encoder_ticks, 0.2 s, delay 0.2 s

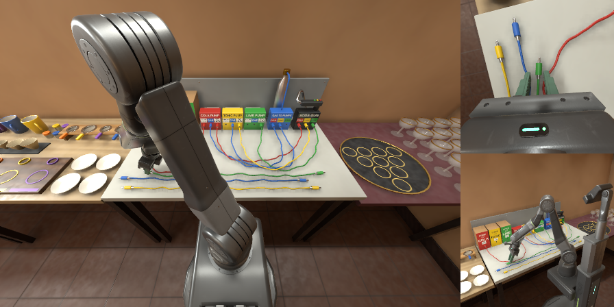R joints -53 30 101 25 30 -49, 356 375 41, 5 42 -91, 99 -12 0, 27. Torso joints 397. Base. Head 0 46. Camera -88 2 600, 70 0 -72, 0 -100 0
1443,2387,3192,2330,2391,1487,27,397,0,0,2048,2046,2569

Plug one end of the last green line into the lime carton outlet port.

1440,2433,3177,2365,2367,1436,27,397,0,0,2048,2047,2569
